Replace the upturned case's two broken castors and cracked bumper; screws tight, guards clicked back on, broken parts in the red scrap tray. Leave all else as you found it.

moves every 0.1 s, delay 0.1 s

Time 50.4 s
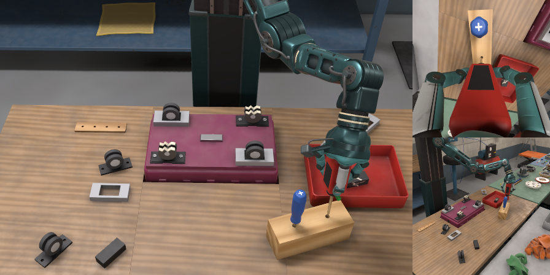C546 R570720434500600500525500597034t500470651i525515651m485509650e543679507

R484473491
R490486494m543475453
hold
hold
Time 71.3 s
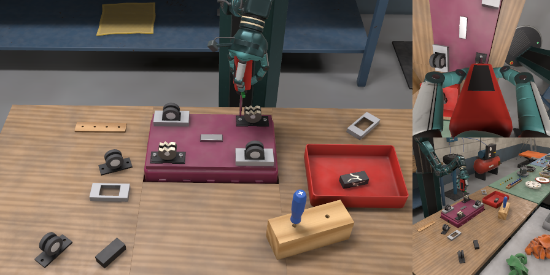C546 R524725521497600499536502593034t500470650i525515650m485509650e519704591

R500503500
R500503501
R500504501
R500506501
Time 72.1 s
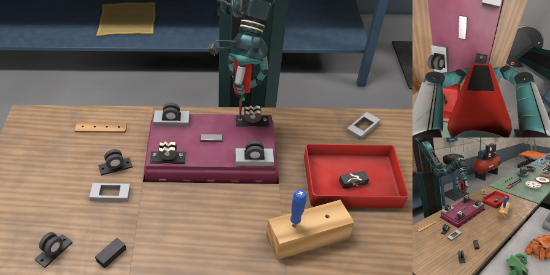C546 R523727521497600498537503593034t500470650i525515650m485508650e519705593

R500512500
hold
R500512500
hold
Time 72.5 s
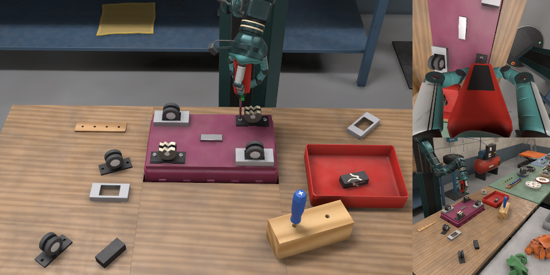C546 R523727521497600498538503593034t500470650i525515650m486508649e519705593

hold
R500511500
hold
hold
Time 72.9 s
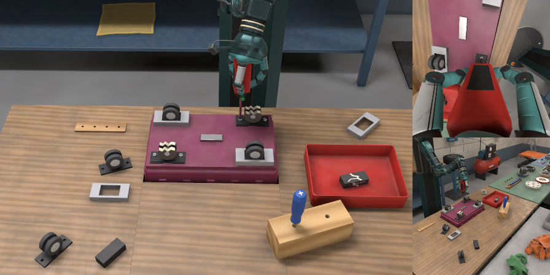C546 R523727521496600498537503593034t500470650i525515650m486508649e519705593

hold
R500511501
hold
hold
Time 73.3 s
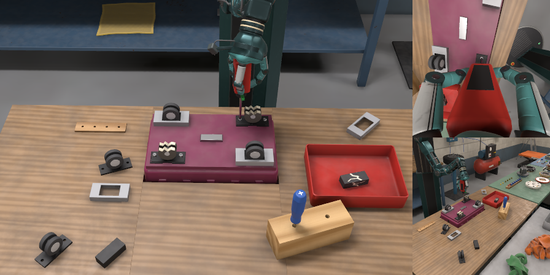C546 R523727521496600498537503593034t500470650i525515650m486508649e519705592

hold
R500511500
hold
hold
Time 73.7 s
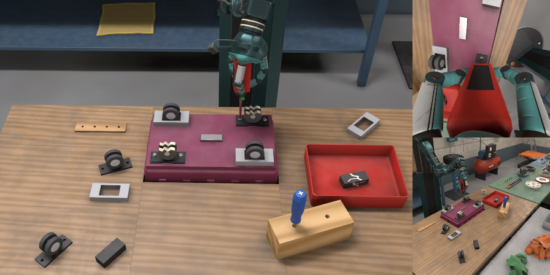C546 R523727521496600498537503593034t500470650i525515650m486508649e519705592

R500511501
hold
hold
hold
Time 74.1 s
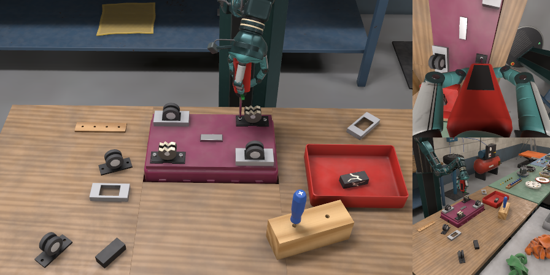C546 R523727521496600498537503593034t500470650i525515650m486508649e519705592

hold
R500511500
R500507500
R500503500
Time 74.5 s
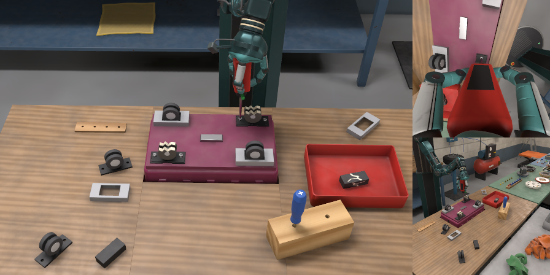C546 R523726521497600498537503593034t500470650i525515650m486508649e519705592

R500498500
R500494500
R500491500
R500490501
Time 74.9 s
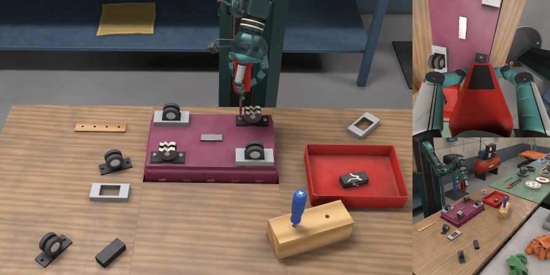C546 R523726521497600499536502593034t500470650i525515650m486508649e519705592

hold
hold
hold
hold
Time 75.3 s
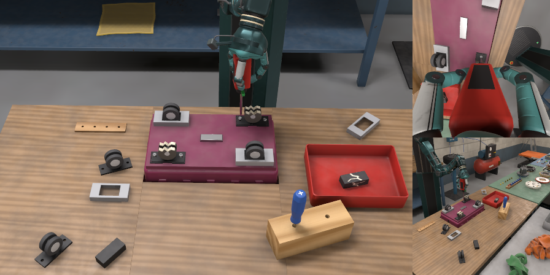C546 R523723521497600499536502593034t500470650i525515650m486508649e519704591

hold
hold
hold
hold
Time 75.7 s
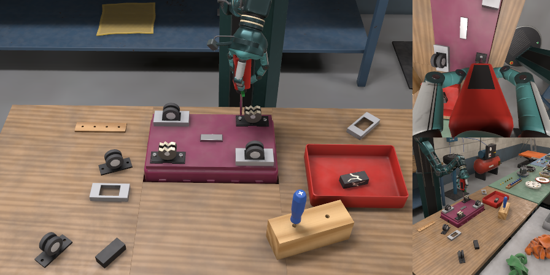C546 R523723521497600499536502593034t500470650i525515650m486508649e519704591

hold
R500488500500498500500
R502476500500496501500
R512467500500492501500
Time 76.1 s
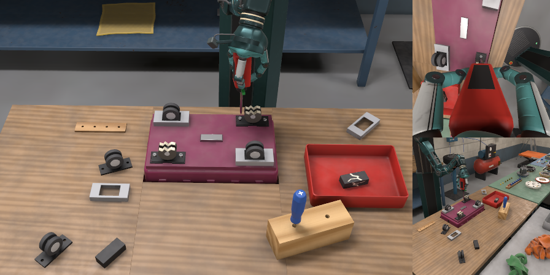C546 R523720521497600499535502594034t500470650i525515650m486508649e520704590

R525469500500488501500
R537486500500487501500
R541507501500488501500
R531522502500490501500
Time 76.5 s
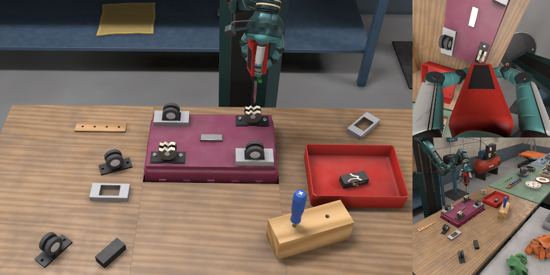C546 R535712521496600498519502598034t500470650i525515650m486508649e525699585

R516529501499493501500
R504526501
R499519501
R498509500500500499500
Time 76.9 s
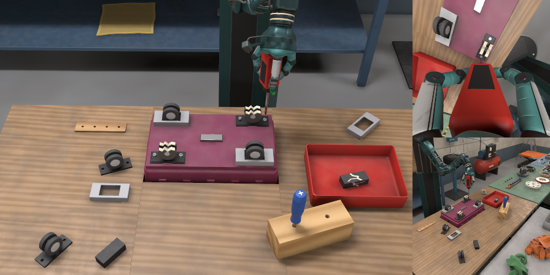C546 R541723521494600497511503599034t500470650i525515650m486508649e527703591

hold
hold
hold
hold
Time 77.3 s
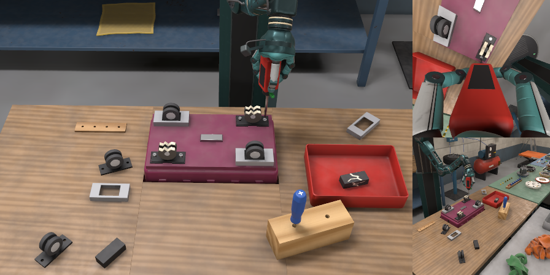C546 R541725521495600498510503599034t500470650i525515650m486508649e526703592

hold
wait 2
Rm543475452
hold
hold
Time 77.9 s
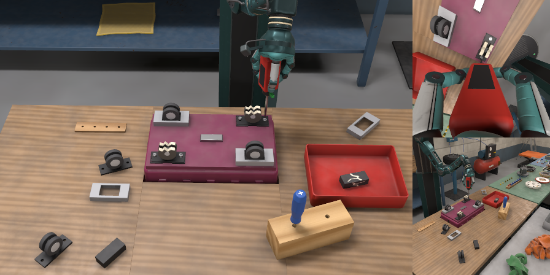C546 R541725521495600498511503599033t500470650i525515650m486508649e526703592

R500501501
R500503502
R500504501
R500504500
R500505500
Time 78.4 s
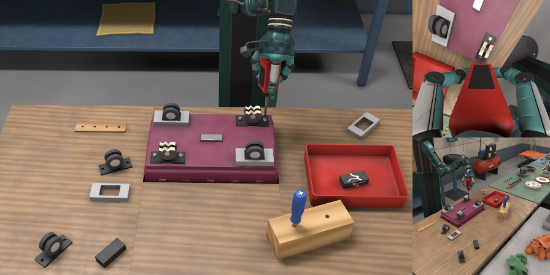C546 R541726521495600498510503599033t500470650i525515650m486508649e526704593

R500506501
R500508501
R500510501
R500512500
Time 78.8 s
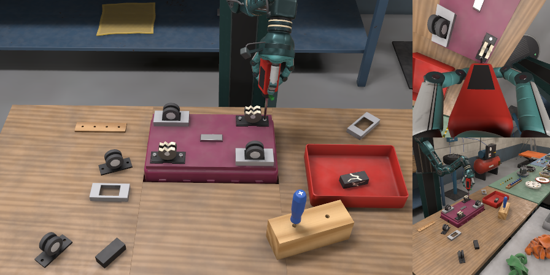C546 R541727521495600497511504599033t500470650i525515650m486508649e525704593

R500512500
hold
hold
hold
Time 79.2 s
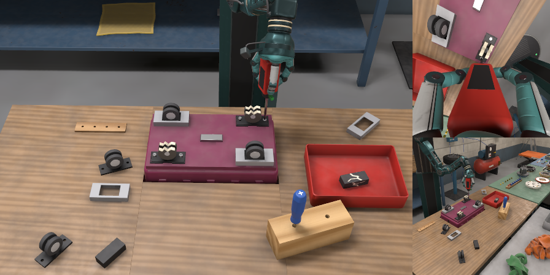C546 R541727521495600496511504599033t500470650i525515650m486508649e525704593

hold
hold
hold
Rm542476454
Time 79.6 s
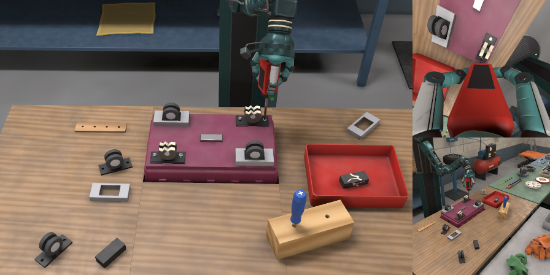C546 R541727521495600496511505599033t500471650i526515650m486508649e525704593

hold
R500511500
hold
hold
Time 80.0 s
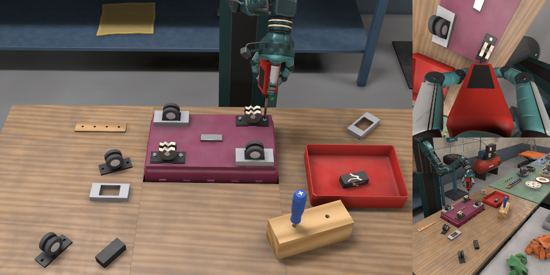C546 R541727521495600496511505599033t500470650i525515650m486508649e525704593

hold
hold
R500511501
hold
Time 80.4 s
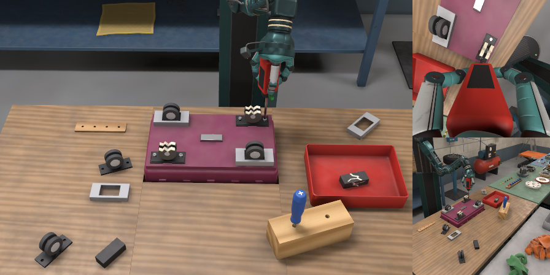C546 R541727521495600496511505599033t500470650i525515650m486508649e525704593

hold
hold
R500511500
hold
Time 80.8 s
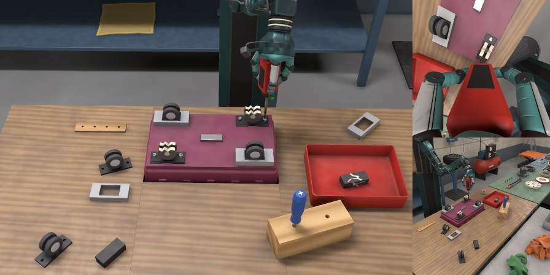C546 R541727521495600496511505599033t500470650i525515650m486508649e525704593

hold
hold
hold
R500508501
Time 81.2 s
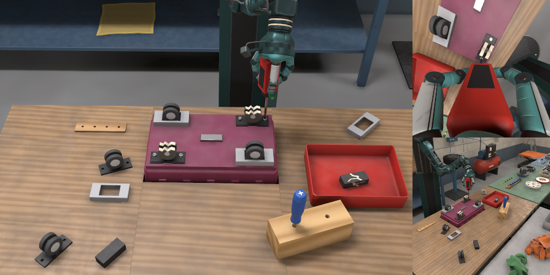C546 R541727521495600496511505599033t500470650i525515650m486508649e526704593

R500503501
R500499500
R500494500
R500491500
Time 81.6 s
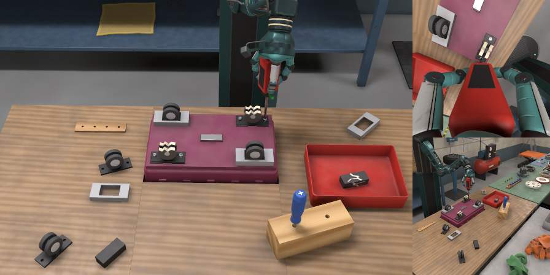C546 R541726521495600497511503599033t500470650i525515650m486508649e526704593

R500490501
hold
hold
hold
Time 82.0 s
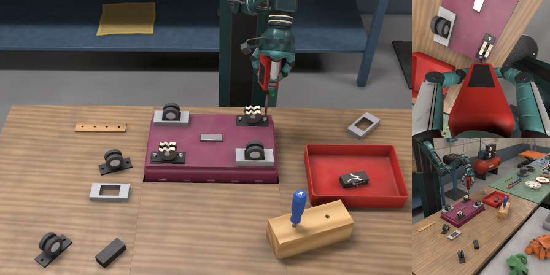C546 R541724521495600498511503599033t500470650i525515650m486508649e526703592

hold
hold
R502494497500502500500
R505489493500504500500
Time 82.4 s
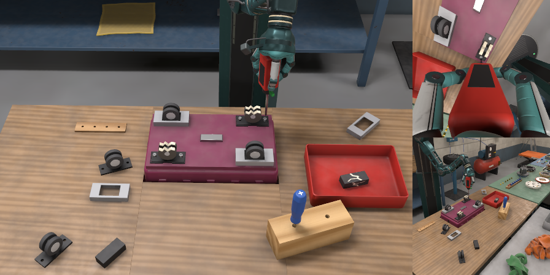C546 R541724521495600498511503599033t500470650i525515650m486508649e526703592

R511489485500508501500
R517493478500513501500
R521494474499515501500
R521493474499516501500
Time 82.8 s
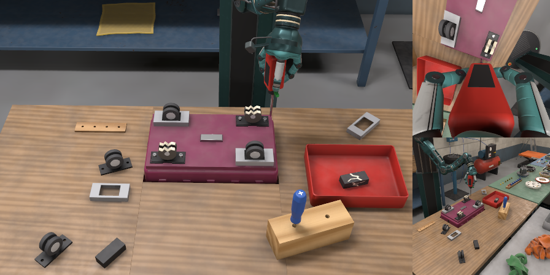C546 R545720515494600499522503597033t500470650i525515650m486508649e531698585

R520493475499515501500
R518493476499514500500
R515494482500512500500
R510495487500508500500
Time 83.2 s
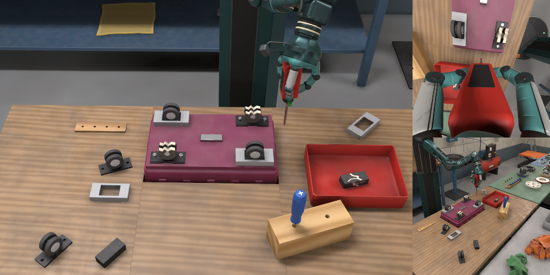C546 R554718504493600499543503590033t500470650i525515650m486508649e538687575

R505498494499504500500
hold
R500499501
hold
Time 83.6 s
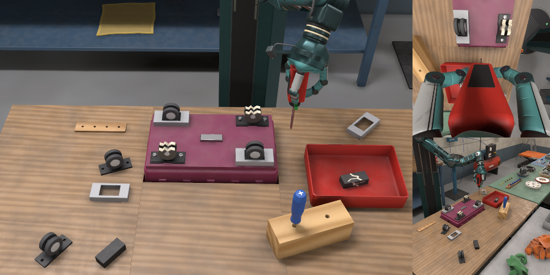C546 R557718501493600500550504586033t500470650i525515650m486508649e541682572

hold
B505500503
B513500508
B523500514
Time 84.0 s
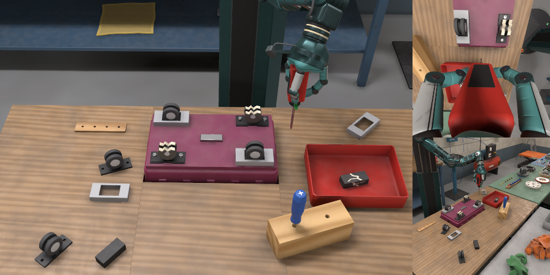C546 R557717501493600499550504587033t500470650i525515650m486508649e541682572

B533501520
R498500497501500500500 B542501526
B549501530
B556502533
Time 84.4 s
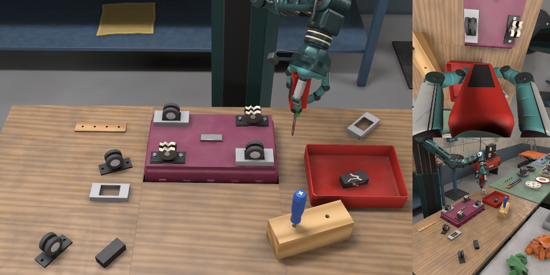C546 R557717493493600499545504589033t500470650i525515650m486508649e537682562

B562502537
B566503539
B569503540
R500499499 B570503540
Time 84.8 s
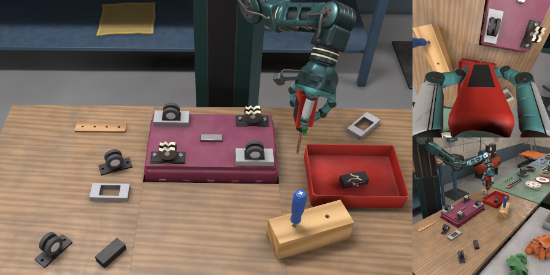C546 R559717476493600499536504593033t500470650i525515650m486508649e532681543

B571503539
B569503540
B567503538
B563502535
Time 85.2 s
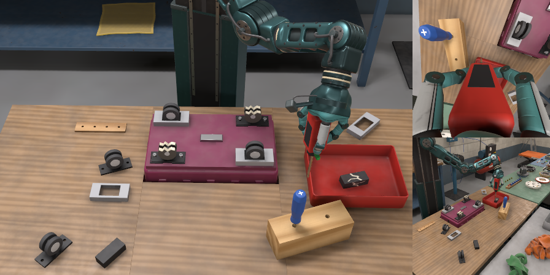C546 R563717456493600498524503597033t500470650i525515650m486508649e528681521

B558502532
B551502529
B543502525
B535501519
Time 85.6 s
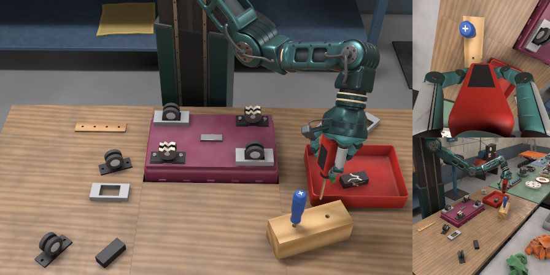C546 R568717441494600498514503599033t500470650i525515650m486508649e527681501

R500498503 B527501514
R499498502 B517501509
R499498502 B507501504
hold
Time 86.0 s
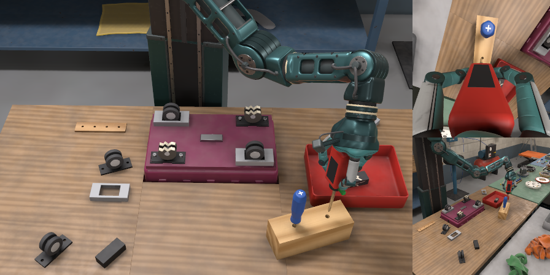C546 R571718433494600497509503600033t500470650i525515650m486508649e527681492

hold
hold
hold
hold
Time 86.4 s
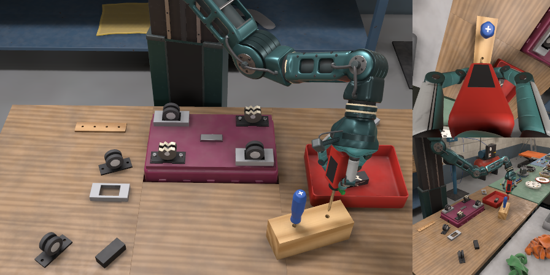C546 R571717434494600497509504600033t500470650i525515650m486508649e527681491

hold
hold
hold
R501498503500503500500 B500500500
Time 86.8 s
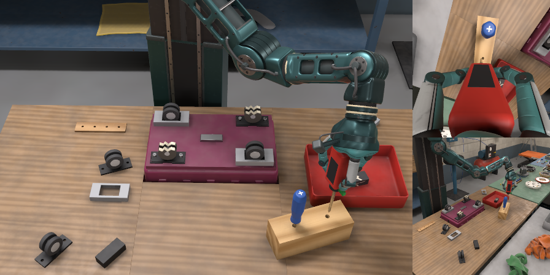C546 R571717433494600497509503600033t500470650i525515650m486508649e527681492

R502499503499507500500
R503501504499509501500
R502505505500509501500
R501508503500506500500
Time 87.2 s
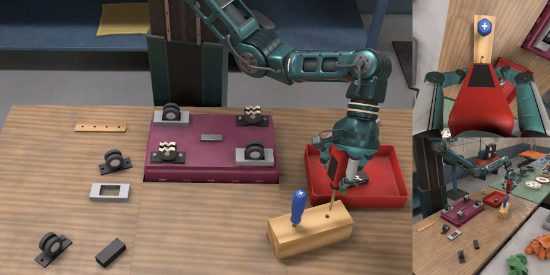C546 R572718435493600497517504598033t500470650i525515650m486508649e529680492

R500510502
R500507501
hold
hold
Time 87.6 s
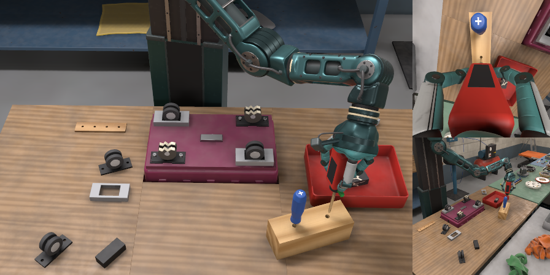C546 R572722435493600497522504597033t500470650i525515650m486508649e529680493

hold
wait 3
R498505500
R497512500
R498517500
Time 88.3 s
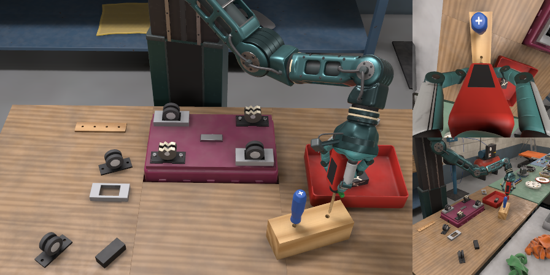C546 R572722435493600497522504597033t500470650i525515650m486508649e529680493

R500518500
R500525501
R499530501
R499527500
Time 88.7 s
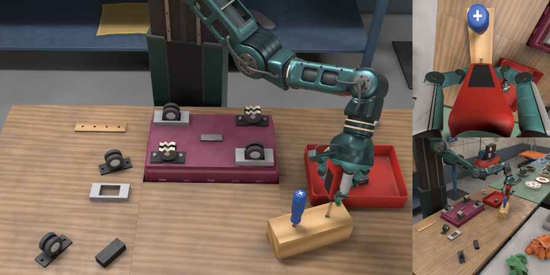C546 R572731435493600497522504597033t500470650i525515650m486508649e528682493

R500518500
R500508500
hold
hold
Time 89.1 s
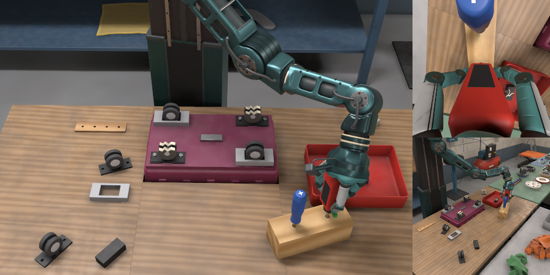C546 R572741435493600497522504597033t500470650i525515650m486508649e527683494

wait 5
Rt500524490i470483483m526485481
Rt500501500i499500500m501500500
Rt500499500i500500501m499500500
Rt500499500i500500499
